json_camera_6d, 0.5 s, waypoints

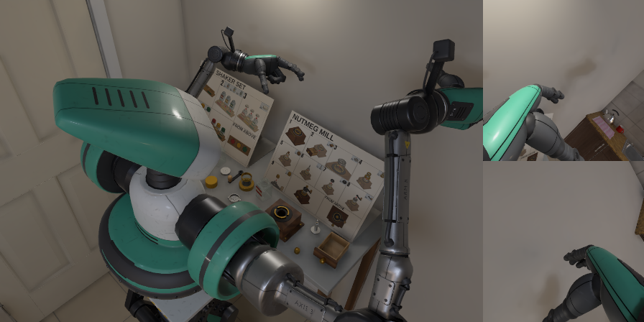R 397 -148 718, 34 -55 77, 93 34 -17, 96, tips 15 -12 123, 21 106 124, 4 106 125, -13 107 122, -28 104 102. L 119 -223 1152, 50 76 -42, -87 41 -27, 96, tips 15 12 123, 24 -105 124, 6 -106 125, -10 -40 67, -22 -39 60. Base. Camera 2051, -1 -72 -70
{"right": {"position": [0.397, -0.148, 0.718], "rotation": [0.168, -0.766, -0.620, 0.926, 0.339, -0.167], "gripper": 0.096, "thumb": [0.015, -0.012, 0.123], "index": [0.021, 0.106, 0.124], "middle": [0.004, 0.106, 0.125], "ring": [-0.013, 0.107, 0.122], "little": [-0.028, 0.104, 0.102]}, "left": {"position": [0.119, -0.223, 1.152], "rotation": [0.037, -0.497, -0.867, -0.868, 0.414, -0.275], "gripper": 0.096, "thumb": [0.015, 0.012, 0.123], "index": [0.024, -0.105, 0.124], "middle": [0.006, -0.106, 0.125], "ring": [-0.010, -0.040, 0.067], "little": [-0.022, -0.039, 0.060]}, "base": [0.000, 0.000, 0.000]}

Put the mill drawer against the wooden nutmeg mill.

{"right": {"position": [0.397, -0.148, 0.718], "rotation": [0.168, -0.766, -0.620, 0.926, 0.339, -0.167], "gripper": 0.096, "thumb": [0.015, -0.012, 0.123], "index": [0.021, 0.106, 0.124], "middle": [0.004, 0.106, 0.125], "ring": [-0.013, 0.107, 0.122], "little": [-0.028, 0.104, 0.102]}, "left": {"position": [0.081, -0.121, 1.286], "rotation": [0.028, 0.085, -0.996, -0.870, 0.493, 0.018], "gripper": 0.096, "thumb": [0.015, 0.012, 0.123], "index": [0.023, -0.106, 0.124], "middle": [0.006, -0.106, 0.125], "ring": [-0.010, -0.040, 0.066], "little": [-0.021, -0.039, 0.059]}, "base": [0.000, 0.000, 0.000]}
